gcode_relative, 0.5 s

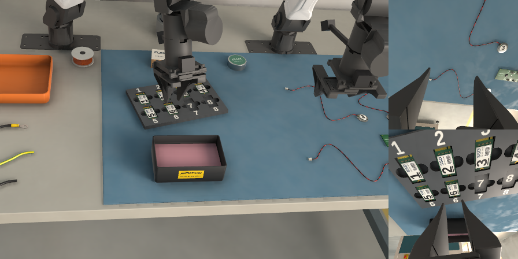R 339 -46 47, 33 9 -94, -28 96 0, 28. L 397 297 113, 1 2 -100, 2 100 2, 75. Camera 1193 -209 748, -72 19 -67, 14 98 13

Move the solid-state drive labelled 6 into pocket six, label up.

T1 G91 G1 X10.2 Y-53.6 Z56.8 A-0.4 B4.5 C-3.6 S28.1
